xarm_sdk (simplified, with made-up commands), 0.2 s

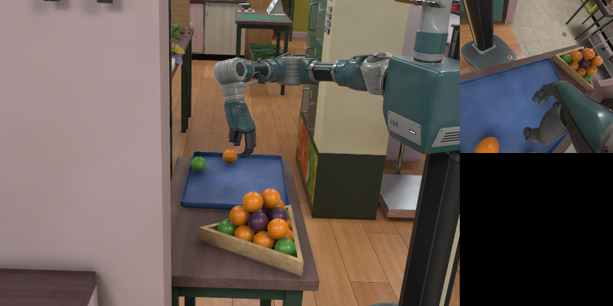R 443 -281 870, 4 -28 -96, -17 94 -29, 54, tips 15 12 125, 24 81 126, 6 81 125, -10 40 66, -21 39 59. Camera 973 1044 1419, -33 -87 -37, -94 34 3
arm.set_servo_cartesian([442.7, -281.2, 869.6, -163.4, -0.3, -170.0])
arm.set_gripper_position(481)
arm.move_thumb(15.4, 12.0, 124.6)
arm.move_index(24.1, 81.3, 125.9)
arm.move_middle(6.3, 81.4, 125.4)
arm.move_ring(-9.8, 40.3, 66.0)
arm.move_little(-21.1, 39.5, 59.3)

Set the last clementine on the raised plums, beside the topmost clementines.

arm.set_servo_cartesian([434.7, -330.4, 856.0, -162.7, -0.7, -170.1])
arm.set_gripper_position(478)
arm.move_thumb(15.6, 12.5, 124.6)
arm.move_index(24.0, 81.3, 125.9)
arm.move_middle(6.2, 81.5, 125.4)
arm.move_ring(-9.9, 40.8, 65.1)
arm.move_little(-21.7, 39.5, 58.9)
